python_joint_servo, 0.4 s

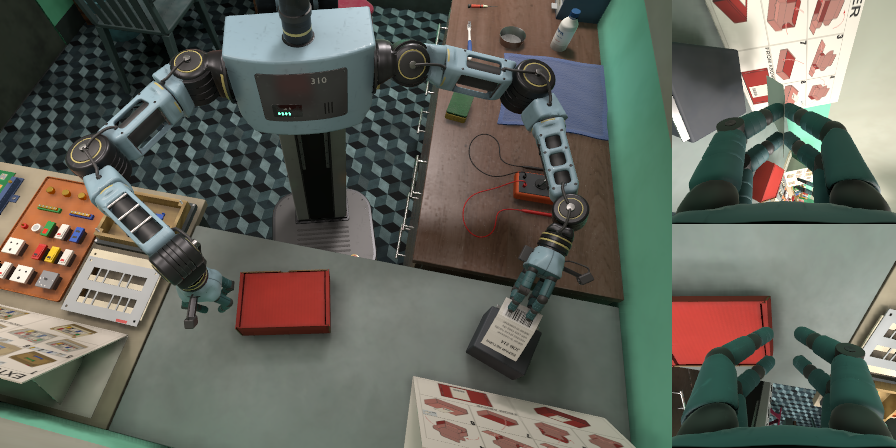R joints 84 47 -81 91 -94 95 -44, 518 -224 964, 0 0 -100, -4 -100 0, 21, tips 19 -18 131, 19 18 131, -19 18 131, -19 -18 131. L joints 37 80 -47 83 -32 35 -75, 596 414 993, 76 -52 -38, 31 -22 92, 0, tips 18 5 131, 19 -6 130, -19 -6 130, -19 5 131. Torso joints 688. Base. Camera 823 47 1834, -48 1 -88, 7 100 -3
right.servo_j([1.470, 0.815, -1.406, 1.597, -1.644, 1.661, -0.759])
right.gripper.move(0.021)
right.move_thumb(0.019, -0.018, 0.131)
right.move_index(0.019, 0.018, 0.131)
right.move_middle(-0.019, 0.018, 0.131)
right.move_ring(-0.019, -0.018, 0.131)
left.servo_j([0.654, 1.400, -0.822, 1.454, -0.553, 0.604, -1.312])
left.gripper.move(0.000)
left.move_thumb(0.018, 0.005, 0.131)
left.move_index(0.019, -0.006, 0.130)
left.move_middle(-0.019, -0.006, 0.130)
left.move_ring(-0.019, 0.005, 0.131)
torso.move(0.688)
base.move(0.000, 0.000, 0.000)

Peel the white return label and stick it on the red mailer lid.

right.servo_j([1.470, 0.814, -1.407, 1.595, -1.644, 1.661, -0.760])
right.move_thumb(0.019, -0.019, 0.131)
right.move_index(0.019, 0.019, 0.131)
right.move_middle(-0.019, 0.019, 0.131)
right.move_ring(-0.019, -0.019, 0.131)
left.servo_j([0.165, 1.440, -0.494, 1.932, -0.079, 0.053, -1.758])
left.move_thumb(0.018, -0.005, 0.126)
left.move_index(0.019, 0.007, 0.123)
left.move_middle(-0.019, 0.007, 0.123)
left.move_ring(-0.019, -0.010, 0.123)
